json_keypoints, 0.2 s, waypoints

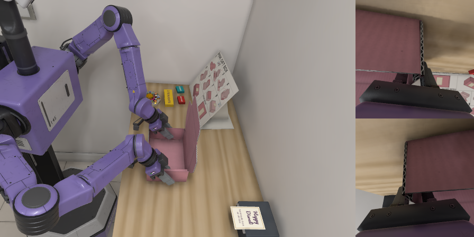R 582 -104 32, 61 6 -79, -20 98 -8, 30. L 539 125 33, 60 18 -78, -19 98 8, 31. Base. Camera 622 -639 840, -5 73 -68, 98 16 10
{"right": {"points": [508.7, -111.7, 126.7, 587.3, -129.0, 34.3, 577.4, -79.6, 30.4]}, "left": {"points": [466.8, 104.1, 126.7, 533.8, 150.3, 34.9, 543.3, 100.5, 30.9]}, "base": [0.0, 0.0, 0.000]}

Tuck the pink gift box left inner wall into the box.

{"right": {"points": [510.5, -114.0, 114.5, 589.7, -132.0, 22.7, 580.3, -83.4, 18.5]}, "left": {"points": [467.0, 107.2, 114.1, 533.4, 153.5, 22.1, 542.7, 104.6, 17.7]}, "base": [-0.1, 0.0, -0.001]}
